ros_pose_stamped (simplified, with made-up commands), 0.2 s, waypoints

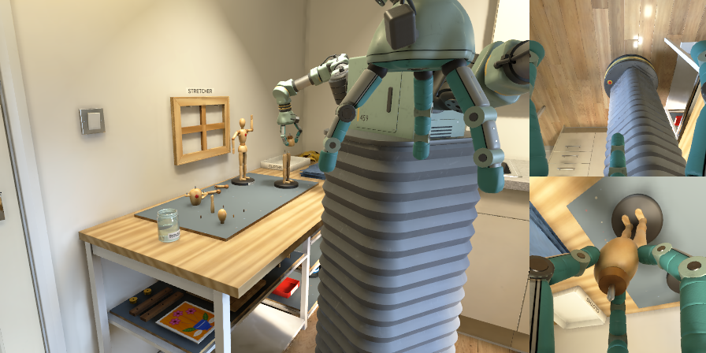R -16 -740 241, -20 -5 -98, 90 -40 -16, 42, tips 0 -28 146, 25 15 146, -25 15 146. L 454 472 407, 0 1 -100, 91 -42 -1, 142, tips 0 82 147, 71 -41 147, -71 -41 147. Base. Camera 722 735 475, -37 -90 -24, -92 38 0
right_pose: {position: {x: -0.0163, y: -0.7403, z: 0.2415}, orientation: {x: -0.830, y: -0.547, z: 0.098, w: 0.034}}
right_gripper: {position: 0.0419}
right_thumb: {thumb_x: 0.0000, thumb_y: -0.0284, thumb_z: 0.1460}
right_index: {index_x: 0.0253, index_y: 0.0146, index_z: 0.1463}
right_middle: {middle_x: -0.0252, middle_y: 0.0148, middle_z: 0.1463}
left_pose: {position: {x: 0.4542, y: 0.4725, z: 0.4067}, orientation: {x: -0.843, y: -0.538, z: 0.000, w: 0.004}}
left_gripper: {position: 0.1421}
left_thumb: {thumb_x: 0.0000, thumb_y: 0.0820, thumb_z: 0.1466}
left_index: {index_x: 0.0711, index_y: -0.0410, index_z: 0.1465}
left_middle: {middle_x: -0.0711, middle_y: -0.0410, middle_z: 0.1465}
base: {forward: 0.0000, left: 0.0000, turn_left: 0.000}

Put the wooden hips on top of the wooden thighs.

right_pose: {position: {x: -0.0118, y: -0.7647, z: 0.2239}, orientation: {x: -0.950, y: -0.308, z: 0.022, w: 0.037}}
right_gripper: {position: 0.0272}
right_thumb: {thumb_x: 0.0000, thumb_y: -0.0096, thumb_z: 0.1387}
right_index: {index_x: 0.0007, index_y: 0.0011, index_z: 0.1340}
right_middle: {middle_x: -0.0017, middle_y: 0.0005, middle_z: 0.1343}
left_pose: {position: {x: 0.4540, y: 0.4726, z: 0.4068}, orientation: {x: -0.843, y: -0.538, z: 0.000, w: 0.003}}
base: {forward: 0.0000, left: -0.0001, turn_left: 0.000}
